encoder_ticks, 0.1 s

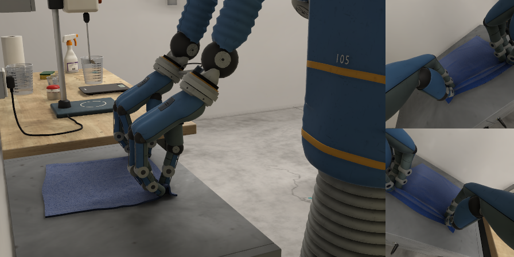R joints 133 -21 0 112 7 16 19, 690 -167 34, 0 0 -100, 99 -12 0, 0, tips 26 59 199, 37 84 201, 7 83 199, -22 81 194. L joints 131 -21 6 104 3 12 13, 719 65 35, 0 -1 -100, -99 12 -1, 0, tips 27 -61 199, 38 -86 201, 7 -84 199, -22 -81 194. Torso joints 334. Camera 1041 1042 457, -37 -88 -28, -92 39 -2
3559,1811,2047,3325,2129,2228,2267,0,26,59,199,37,84,201,7,83,199,-22,81,194,3536,1811,2115,3226,2084,2186,2192,0,27,-61,199,38,-86,201,7,-84,199,-22,-81,194,334

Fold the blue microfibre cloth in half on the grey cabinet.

3627,1812,2068,3370,2127,2207,2267,0,27,74,195,37,75,197,7,81,198,-22,81,194,3600,1821,2136,3273,2081,2171,2191,0,28,-76,194,37,-75,197,7,-82,198,-22,-81,194,335
